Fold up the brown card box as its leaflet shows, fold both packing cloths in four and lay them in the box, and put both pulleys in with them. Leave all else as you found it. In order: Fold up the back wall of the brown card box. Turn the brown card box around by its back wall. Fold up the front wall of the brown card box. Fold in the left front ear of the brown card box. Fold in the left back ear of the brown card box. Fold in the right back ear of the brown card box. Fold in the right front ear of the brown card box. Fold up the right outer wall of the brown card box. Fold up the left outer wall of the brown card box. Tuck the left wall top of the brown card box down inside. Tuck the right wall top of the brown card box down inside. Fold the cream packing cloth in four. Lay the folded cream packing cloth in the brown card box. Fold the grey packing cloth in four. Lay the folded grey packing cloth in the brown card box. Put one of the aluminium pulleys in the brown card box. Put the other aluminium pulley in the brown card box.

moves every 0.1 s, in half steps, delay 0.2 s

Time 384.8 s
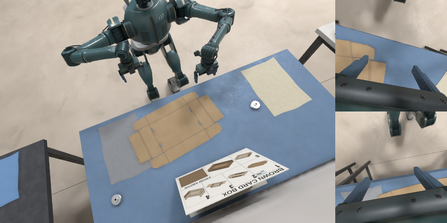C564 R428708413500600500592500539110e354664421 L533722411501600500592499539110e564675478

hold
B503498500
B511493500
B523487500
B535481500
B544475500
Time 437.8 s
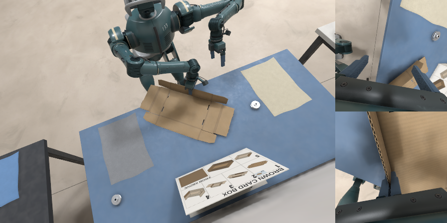C564 R510739397492598484456483412002e443664394 L553715435514593465533462414110e585679516

R497500476502532498500
R489500475502532498500
R489498477500534498500e496496499
R493500479502534500500e502498502
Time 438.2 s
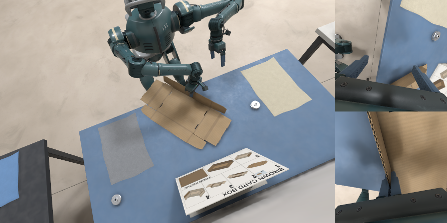C564 R510739391490599488434484426002e443665394 L553715435514593465533462414110e585679516

R497500478502532500500
R495500476500532498500
R495500476500532498500
R495500476500532498500
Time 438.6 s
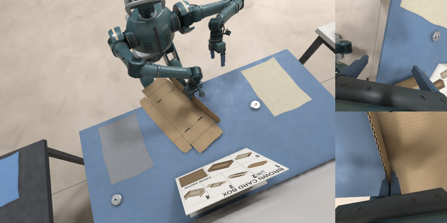C564 R509739387487599491418485444002e443665394 L553715435514593465533462414110e585679516

R497500480500528498500
R498500482500522498500
R498498486500518498500
R499498490500514498500
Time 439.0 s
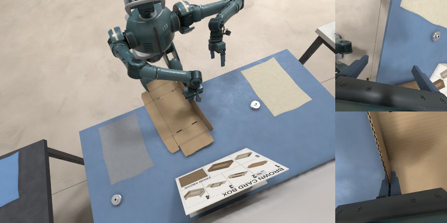C564 R508739383487599494410486459002e443666393 L553715435514593465533462414110e585679516

hold
R500500498500502500500
hold
hold
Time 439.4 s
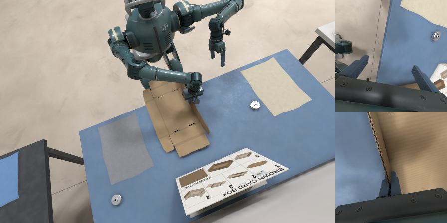C564 R508739382487599495407486465002e443666393 L553715435514593465533462414110e585679516

R500500498500504500500
R499500494500510500500
R501500490500516500500
R500500488500520500500
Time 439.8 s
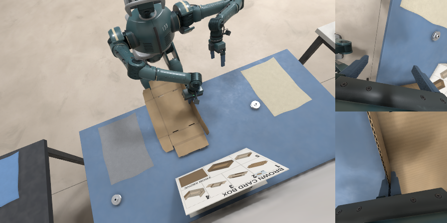C564 R508739381487599495406486468002e443666393 L553715435514593465533462414110e585679516

R500500484500526500500
R499500480500530500500
R499500478500532500500
R501500480498532498500
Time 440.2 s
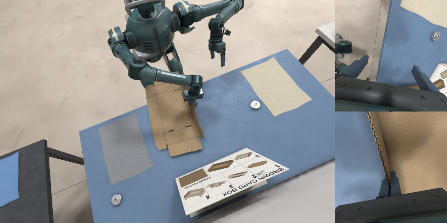C564 R508739378486599498402486486002e444668393 L553715435514593465533462414110e585679516

R502500482498532498500
R502498484500532500500
R502500484500532500500
R502500484500534500500
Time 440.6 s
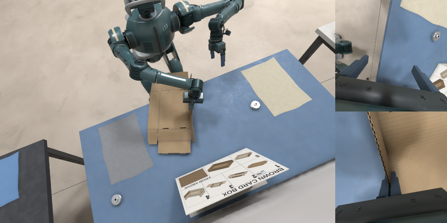C564 R508739373486599502402486512002e445670394 L553715435514593465533462414110e585679516

R504500485500534500500
R504500487500532500500
R504500487500532500500
R502500488500532498500
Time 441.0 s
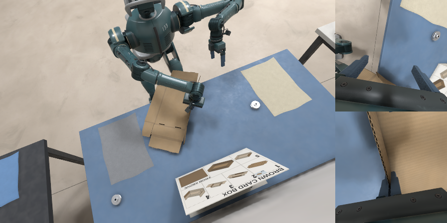C564 R509739371486599505407486533002e447672395 L553715435514593465533462414110e585679516

R503500492500532498500
R503500492500532500500
R503500494500532500500
R503500495500534500500
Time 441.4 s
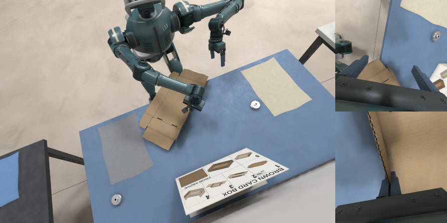C564 R509739369488599508417486554002e448673395 L553715435514593465533462414110e585679516

R503498495500534500500
R502500498500532500500
R494500497500532500500
R487500496500532498500
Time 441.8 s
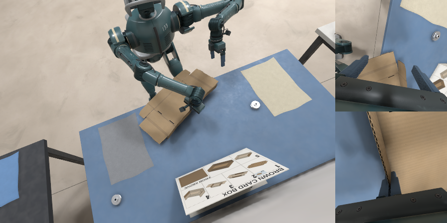C564 R510739368490599510432486572002e449674395 L553715435514593465533462414110e585679516

R483498494500532498500
R479500495500532500500
R479506495500528500500
R481512496500524500500
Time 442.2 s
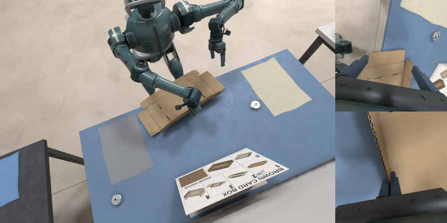C564 R507739367493599512452486586002e444672392 L553715435514593465533462414110e585679516

R486514498500518500500
R490512499500512500500
R494508501498506502500
hold
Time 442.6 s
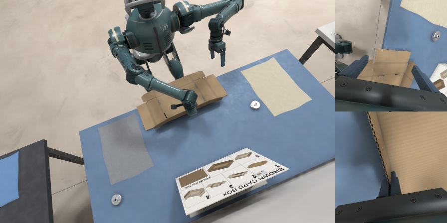C564 R503742366495599513464486592002e439672390 L553715435514593465533462414110e585679516

hold
R500500498500500500540 L490504499
R500498498500500500540 L478508499
R500486498500500500540 L464512499
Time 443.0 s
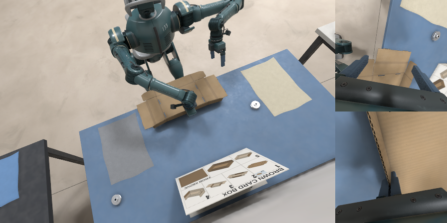C564 R503742366495599513465486592004e439672390 L552715435514593465533462414110e585679515

R502472498500500500540 L455516498
R503452494500500500540 L445518497498500498500
R503444494500500502539 L455516496
R501462496
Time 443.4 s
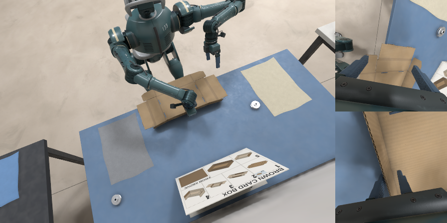C564 R503735365495599513465486593044e439669390 L542719434514592464533461414110e586678508

L496502499
R500500500
hold
hold
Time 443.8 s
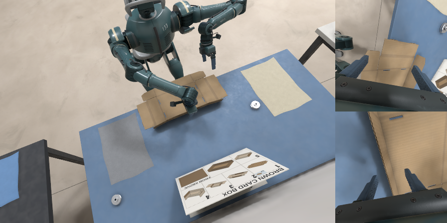C564 R504732365495599513465486592070e440668391 L540719434514592464533461414110e586678505

hold
hold
L500498502
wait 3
R502488498 L491506495
R500476500498500498500 L479510491502500502500e500490472
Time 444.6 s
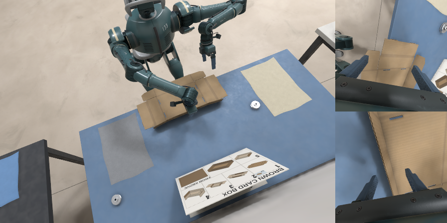C564 R504732365494599513465486592070e440668391 L541719434514592464533461414110e586678505

R489476512495500497500 L466516484504500501500e499484452
R477484525492502497500e453452492 L459520479504500501500
R469494537489502495500 L452524476506500503500
R465498543489500495500 L448524477506500503500
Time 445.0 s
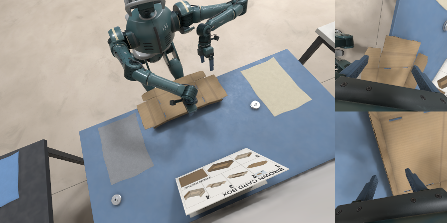C564 R502728367496599510465490593070e435662390 L534722431513593466533463413110e586675496

R464500545489500495500 L446524477506502503500
R467504543489500495500 L449524479
R477522535 L449526485502500502500
R485540524498500498500 L448528491
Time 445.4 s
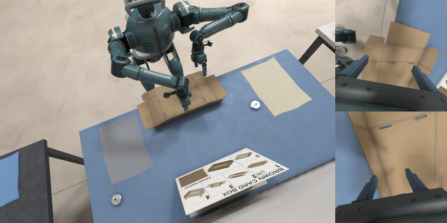C564 R495727375499600502465498594070e423653390 L525727427511595470533468412110e583675480

R492554517 L449528499498500500500
R496556513 L449528509496500499500
R498548512 L449530513494500497500
R497538508 L451532513494500499500
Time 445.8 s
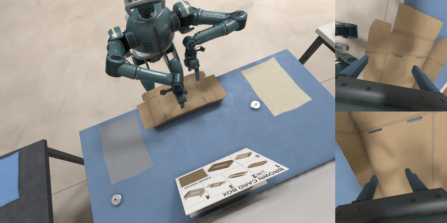C564 R492737380501600500465500594070e422655389 L513733426512594469534467412110e577676467

R499532504 L460536505496500499500
R498532502 L473540498
R500530500 L490544485498502500500
R500524500 L501546480
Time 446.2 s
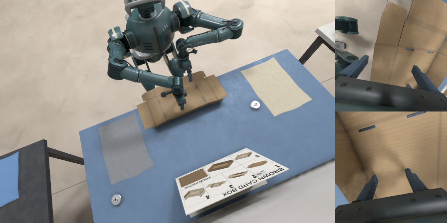C564 R492744382501600500465500594070e424658388 L505739427513593466533463413110e571680456

R500520500 L508540483
R500526500 L506530487500500500500
R500528500498500500500 L505516491
L501506496
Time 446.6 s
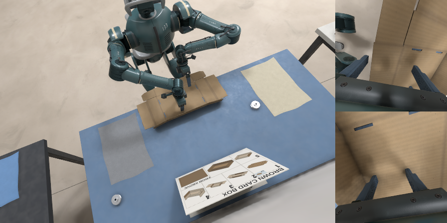C564 R492746382501600501465500594070e424659387 L505748424513593465533463413110e571686456

hold
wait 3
L501500496
hold
L501500496
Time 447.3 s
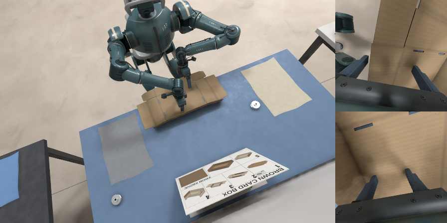C564 R492746382500600500465500594070e424659387 L505749423513593465533462413110e571686456

hold
hold
L503498492
L504496485e500490498
L502490488e498484498
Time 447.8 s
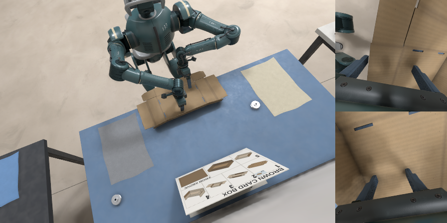C564 R492746382500600500465500594070e424659387 L505749422513593465533462413110e571686456

L501484496
L502474498
L503470494
L505466489
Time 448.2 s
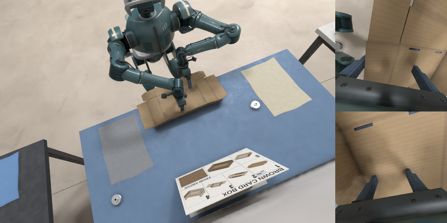C564 R492746382500600500465500594070e424659387 L505746421513593465533463413110e571683456

L506462485
L507458479
R500528500 L510458472
L512462468
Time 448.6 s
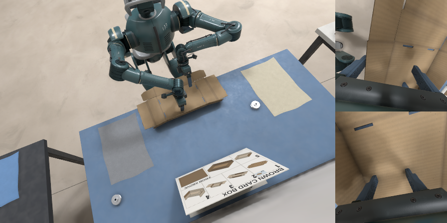C564 R492746382500600500465500594070e424659387 L506739420513593465533463413110e571679457

L512466466
L513472464
L515478462
L515486462
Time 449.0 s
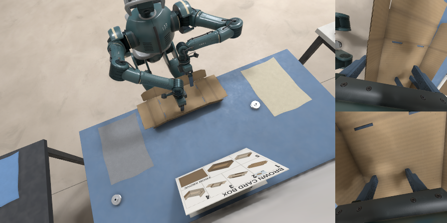C564 R492746382500600500465500594070e424659387 L508732414513593465532463413110e572675458

L513492462
L513498462
L513502460
L513508462
